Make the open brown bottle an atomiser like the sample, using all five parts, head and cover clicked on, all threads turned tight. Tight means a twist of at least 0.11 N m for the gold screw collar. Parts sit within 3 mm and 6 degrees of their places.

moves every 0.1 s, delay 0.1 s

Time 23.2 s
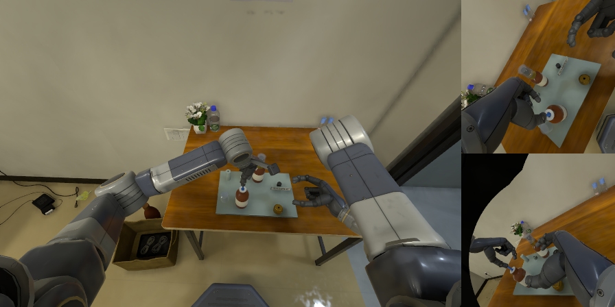C547 R553632323406526521521500598068t515505624i524588626m506589625r490540566l479539560e554566311 L513636337487598485449480417014t514474624i515434626m507457574r490460566l479461559e432601302

R505500499e507498500 L498504498
R510501497e515499499 L499497498t503502501i500496500
R516502495e521501498 L506488496t503512501i500489500
R520502493e524502497 L516482492502500499500t502514500
R519502494e521501497 L531489487504500498500t499508499e521493507
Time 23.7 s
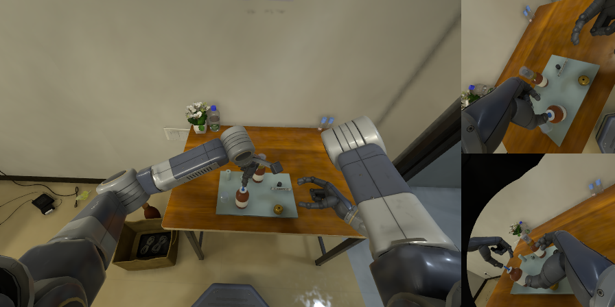C548 R558633321406526521521500598068t515505624i524588626m506589625r490540566l479539560e560566310 L515632335487598485449480416023t517480625i515426626m506457574r490460566l479461559e434600302

R513501495e515500497 L542502483504501497500t498502499e528497504
R506501497 L545514482505501496500e530503500
L542523483505500495500
L535532486505500495500
L527539488505500495500
